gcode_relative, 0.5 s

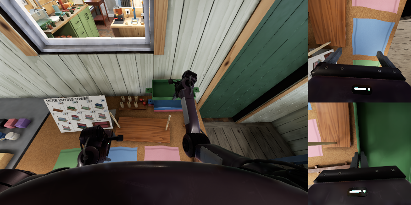R 587 -140 252, 4 26 -97, 100 2 5, 6. L 253 241 237, 0 0 -100, -100 0 0, 110. Base. Head 0 54. Camera 126 8 843, 58 0 -82, 0 -100 0

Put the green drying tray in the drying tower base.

T1 G91 G1 X-47.9 Y30.8 Z50.4 A0.0 B-2.3 C-0.3 S0.3
